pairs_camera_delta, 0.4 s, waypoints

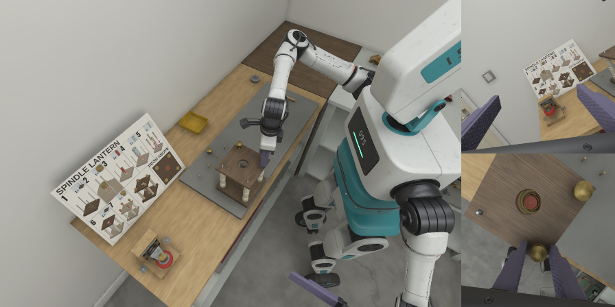R 124 18 990, -1 58 82, 16 -81 57, 38. L 124 338 618, -83 -42 37, 53 -37 76, 128. Base. Camera 1012, 2 -58 -82

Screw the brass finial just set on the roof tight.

R: position x=-1 y=+0 z=+0 rotation rx=-0.1 ry=+0.0 rz=+0.0 grip=-25 | L: position x=-1 y=-1 z=+0 | base forward=+0 left=+0 turn_left=+0.0
